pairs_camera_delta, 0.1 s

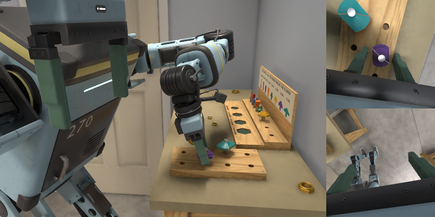R -85 -10 320, 4 94 33, -38 32 -87, 110. L 109 120 674, 34 90 28, -13 34 -93, 52. Base. Camera 396, -4 -94 -33

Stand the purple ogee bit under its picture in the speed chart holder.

R: position x=+0 y=+0 z=+0 | L: position x=+0 y=+0 z=+0 grip=-47 | base forward=+0 left=+0 turn_left=+0.0
